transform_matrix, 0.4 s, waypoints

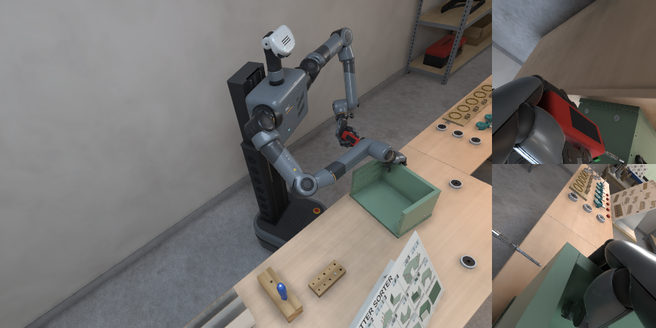R 544 89 117, 1 2 -100, 47 88 2, 9, tips 16 34 123, 25 60 125, 6 60 124, -14 60 121. L 330 206 128, 87 -48 1, 36 67 65, 36, tips 17 -22 123, 26 -72 125, 6 -76 124, -14 -66 121. Base. Camera 668 -935 1187, -51 51 -69, 81 55 -20
right matrix: -0.883 0.469 0.010 0.544 0.469 0.883 0.021 0.089 0.001 0.023 -1.000 0.117; gripper: 0.009; thumb: 0.016 0.034 0.123; index: 0.025 0.060 0.125; middle: 0.006 0.060 0.124; ring: -0.014 0.060 0.121
left matrix: 0.320 0.364 0.875 0.330 0.562 0.670 -0.485 0.206 -0.763 0.647 0.010 0.128; gripper: 0.036; thumb: 0.017 -0.022 0.123; index: 0.026 -0.072 0.125; middle: 0.006 -0.076 0.124; ring: -0.014 -0.066 0.121
base: 0.000 0.000 0.000

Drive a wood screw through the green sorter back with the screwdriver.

right matrix: -0.882 0.471 -0.005 0.543 0.471 0.882 0.012 0.088 0.010 0.008 -1.000 0.102; gripper: 0.000; thumb: 0.024 0.079 0.096; index: 0.023 0.032 0.111; middle: 0.006 0.045 0.118; ring: -0.013 0.054 0.119
left matrix: 0.318 0.366 0.875 0.336 0.561 0.671 -0.485 0.204 -0.764 0.645 0.008 0.129; gripper: 0.021; thumb: 0.023 -0.065 0.105; index: 0.023 -0.040 0.113; middle: 0.006 -0.056 0.117
